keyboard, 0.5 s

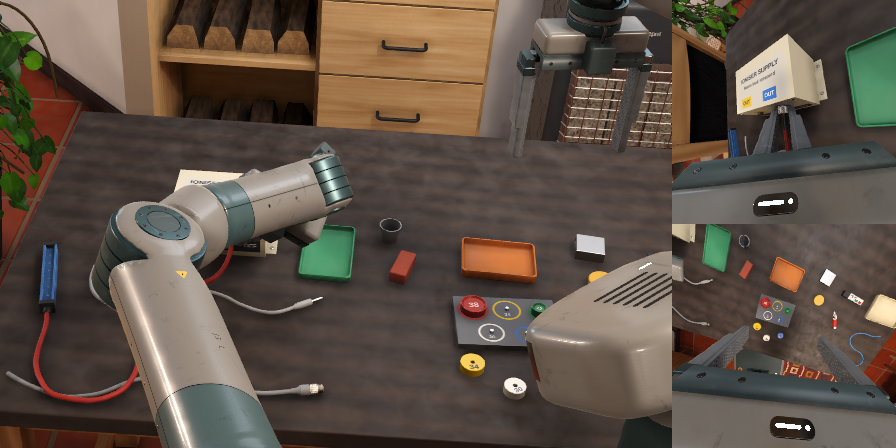R 333 702 1134, 0 100 0, 99 0 16, 128. L -106 957 1250, -48 71 51, 82 57 -1, 18. Camera 1015, 3 60 80, 100 -5 0

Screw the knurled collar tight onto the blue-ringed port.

L> d1 j22 x17
